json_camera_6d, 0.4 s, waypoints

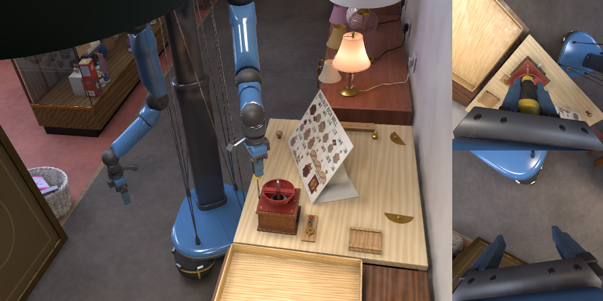R -471 205 2077, 10 78 61, 53 48 -70, 94. L 105 64 1548, 10 78 61, -32 -56 77, 30. Base. Camera 2111, -10 -78 -61
{"right": {"position": [-0.471, 0.205, 2.077], "rotation": [0.845, -0.392, 0.364, 0.526, 0.480, -0.702], "gripper": 0.094}, "left": {"position": [0.105, 0.064, 1.548], "rotation": [-0.941, 0.275, -0.197, -0.323, -0.557, 0.765], "gripper": 0.030}, "base": [0.000, 0.000, 0.000]}

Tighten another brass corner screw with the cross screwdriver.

{"right": {"position": [-0.471, 0.205, 2.077], "rotation": [0.845, -0.392, 0.365, 0.526, 0.480, -0.702], "gripper": 0.094}, "left": {"position": [0.112, 0.090, 1.572], "rotation": [-0.734, 0.475, -0.486, -0.672, -0.401, 0.623], "gripper": 0.000}, "base": [0.000, 0.000, 0.001]}
